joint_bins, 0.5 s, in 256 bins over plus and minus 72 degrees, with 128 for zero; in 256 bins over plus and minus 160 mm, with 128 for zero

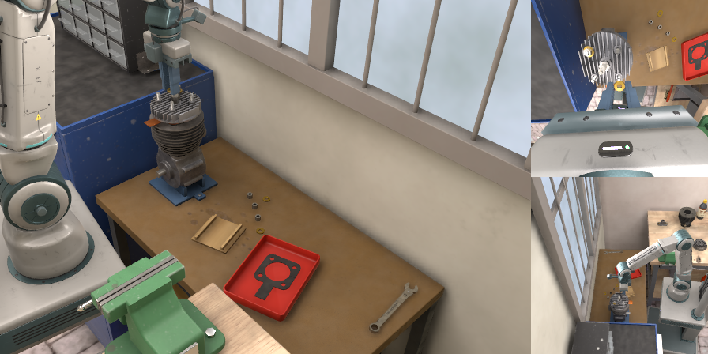R joints 3 6 30 111 -3 63 17, 425 172 318, 0 1 -100, 19 -98 -1, 20. Torso joints 502. Base. Camera -39 -881 943, 45 65 -61, 83 -56 2

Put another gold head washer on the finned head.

128 130 128 131 127 123 128 39 128 128 128 128
